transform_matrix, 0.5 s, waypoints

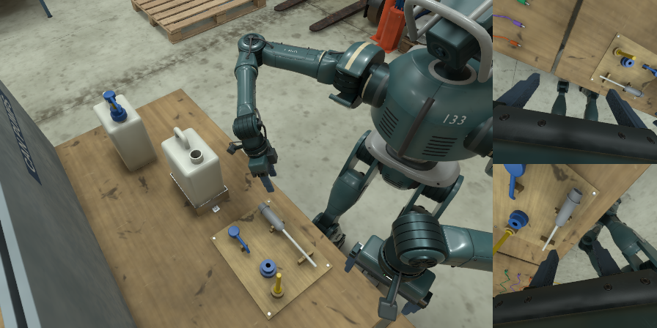R 358 -268 924, -7 36 -93, -83 -53 -15, 56. L 506 115 1080, 0 0 -100, 0 -100 0, 110. Base. Camera 798 79 1718, -43 -44 -78, -67 74 -5
right matrix: 0.548 -0.834 -0.067 0.358 -0.766 -0.532 0.361 -0.268 -0.337 -0.147 -0.930 0.924; gripper: 0.056
left matrix: 1.000 0.001 0.001 0.506 0.001 -1.000 0.000 0.115 0.001 0.000 -1.000 1.080; gripper: 0.110
base: 0.000 0.000 0.000

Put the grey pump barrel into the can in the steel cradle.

right matrix: 0.010 -0.998 0.059 0.361 -0.848 0.023 0.530 -0.301 -0.530 -0.055 -0.846 0.841
